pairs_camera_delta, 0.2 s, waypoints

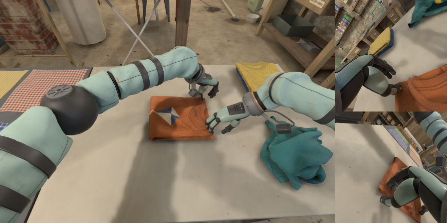R 156 59 480, -10 63 77, -99 -9 -5, 25, tips 13 21 104, 18 58 106, 3 58 105. L 144 -55 573, 7 60 80, -92 35 -18, 25, tips 13 -20 105, 18 -58 105, 3 -58 105. Base. Head -3 35. Camera 442, 1 -63 -78

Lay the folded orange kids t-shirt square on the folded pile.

R: position x=+8 y=-7 z=-8 rotation rx=-0.1 ry=+3.2 rz=+2.5 grip=+1 thumb thumb_x=+0 thumb_y=+0 thumb_z=+0 index index_x=+0 index_y=+0 index_z=-1 middle middle_x=+0 middle_y=+1 middle_z=+0 | L: position x=+5 y=-5 z=-8 rotation rx=+0.4 ry=+0.5 rz=-1.7 grip=+1 thumb thumb_x=+0 thumb_y=+0 thumb_z=+0 index index_x=+0 index_y=+0 index_z=+0 middle middle_x=+0 middle_y=+0 middle_z=+0 | base forward=+1 left=+0 turn_left=+0.0
